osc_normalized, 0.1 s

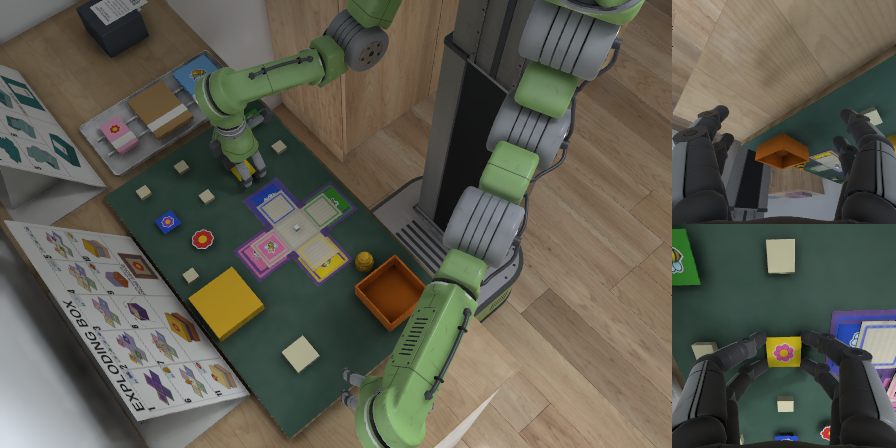R 427 -217 893, 0 0 -100, 0 100 0, 37, tips 18 -26 146, 18 26 147, -18 26 147, -18 -27 147. L 510 331 953, -29 -29 -91, 71 -71 0, 124, tips 18 70 147, 18 -70 147, -18 -70 147, -18 70 147. Base. Camera 727 509 2085, -27 -37 -89, -77 64 -3

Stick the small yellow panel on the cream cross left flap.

[0.000, 0.007, 0.003, 0.000, 0.000, 0.000, 0.65, 0.000, 0.000, 0.000, 0.000, 0.000, 0.000, 0.000, 0.000, 0.000, 0.000, 0.000, 0.000, 0.000, 0.000, 0.000, 0.000, 0.000, 0.000, -0.97, 0.000, 0.000, 0.000, 0.000, 0.000, 0.000, 0.000, 0.000, 0.000, 0.000, 0.000, 0.000, 0.000, 0.000, 0.000]
